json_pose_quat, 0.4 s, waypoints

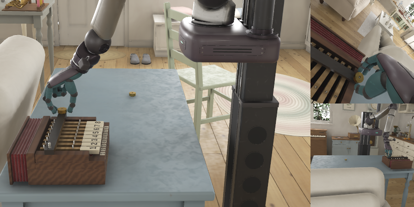R 514 111 901, -1 -3 -100, 100 -3 -1, 30, tips 15 24 124, 24 69 126, 6 70 125, -10 41 64, -21 39 58. Base. Camera 296 1425 1431, -5 -93 -36, -100 4 2
{"arm": {"position": [0.514, 0.111, 0.901], "rotation": [0.007, 0.719, 0.695, -0.013], "gripper": 0.030, "thumb": [0.015, 0.024, 0.124], "index": [0.024, 0.069, 0.126], "middle": [0.006, 0.070, 0.125], "ring": [-0.010, 0.041, 0.064], "little": [-0.021, 0.039, 0.058]}, "base": [0.000, 0.000, 0.000]}

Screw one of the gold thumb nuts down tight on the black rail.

{"arm": {"position": [0.514, 0.116, 0.904], "rotation": [0.002, 0.282, 0.959, -0.001], "gripper": 0.031, "index": [0.024, 0.069, 0.125], "ring": [-0.010, 0.041, 0.065], "little": [-0.021, 0.039, 0.059]}}
